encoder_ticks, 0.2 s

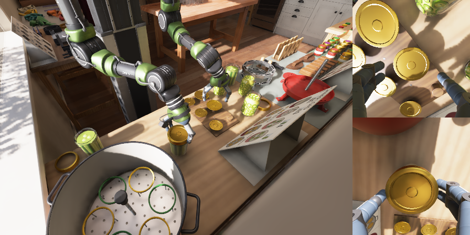R joints -20 -5 100 -8 -55 -168, 479 -88 126, 0 0 -100, -98 -18 0, 86, tips 0 -51 145, 12 51 146, -12 52 146. L joints -8 -18 103 -34 -62 -120, 391 231 78, 0 0 -100, 75 67 0, 95, tips 0 57 145, 12 -56 147, -12 -55 147. Torso joints 792. Base. Camera 787 -332 641, -54 41 -73, 62 79 -2
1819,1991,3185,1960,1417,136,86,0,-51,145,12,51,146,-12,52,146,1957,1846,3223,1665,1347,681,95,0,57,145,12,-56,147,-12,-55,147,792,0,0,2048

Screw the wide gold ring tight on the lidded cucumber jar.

1814,1993,3180,1939,1416,169,71,0,-37,146,12,41,147,-12,41,147,1957,1846,3223,1665,1347,681,96,0,57,145,12,-57,147,-12,-56,147,792,0,0,2048
